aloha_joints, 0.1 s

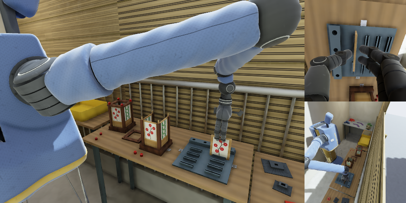R joints 116 50 -132 98 -69 15 -58, 754 -445 127, -5 -1 -100, -97 -22 5, 16, tips 0 -20 176, 15 19 178, -15 18 178. Torso joints 662. Base. Camera -55 -762 595, 66 68 -31, 70 -71 -4
[2.017, 0.869, -2.301, 1.714, -1.203, 0.255, -1.020, 0.10, 0.000, -0.020, 0.176, 0.015, 0.019, 0.178, -0.015, 0.018, 0.178, 0.662, 0.000, 0.000, 0.000]

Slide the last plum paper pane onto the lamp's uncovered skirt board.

[2.016, 0.869, -2.300, 1.714, -1.203, 0.256, -1.017, 0.10, 0.000, -0.018, 0.176, 0.015, 0.017, 0.178, -0.015, 0.016, 0.178, 0.662, 0.000, 0.000, 0.000]
